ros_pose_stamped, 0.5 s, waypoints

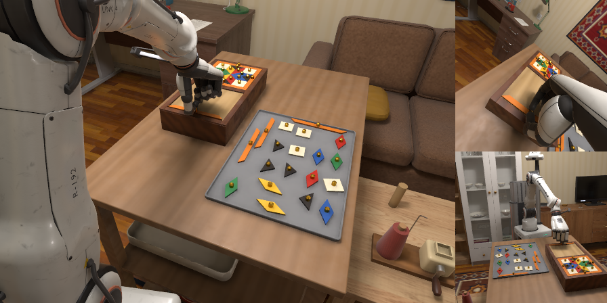R 692 -33 85, -4 -1 -100, 98 -21 -3, 0, tips 24 53 155, 26 80 157, 9 62 100, -14 58 89, -30 57 80. Base. Camera -87 -218 578, 77 8 -63, 13 -99 3
pose: {position: {x: 0.6924, y: -0.0332, z: 0.0847}, orientation: {x: -0.778, y: -0.628, z: 0.018, w: 0.006}}
gripper: {position: 0.0000}
thumb: {thumb_x: 0.0244, thumb_y: 0.0527, thumb_z: 0.1552}
index: {index_x: 0.0259, index_y: 0.0797, index_z: 0.1569}
middle: {middle_x: 0.0093, middle_y: 0.0622, middle_z: 0.0997}
ring: {ring_x: -0.0145, ring_y: 0.0577, ring_z: 0.0889}
little: {little_x: -0.0305, little_y: 0.0566, little_z: 0.0801}
base: {forward: 0.0000, left: 0.0000, turn_left: 0.000}

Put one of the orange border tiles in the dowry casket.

pose: {position: {x: 0.6887, y: -0.0334, z: 0.0830}, orientation: {x: -0.778, y: -0.628, z: 0.010, w: 0.012}}
thumb: {thumb_x: 0.0247, thumb_y: 0.0554, thumb_z: 0.1541}
index: {index_x: 0.0259, index_y: 0.0778, index_z: 0.1569}
middle: {middle_x: 0.0091, middle_y: 0.0620, middle_z: 0.1004}
ring: {ring_x: -0.0138, ring_y: 0.0581, ring_z: 0.0896}
little: {little_x: -0.0299, little_y: 0.0567, little_z: 0.0800}
base: {forward: 0.0000, left: 0.0001, turn_left: 0.000}
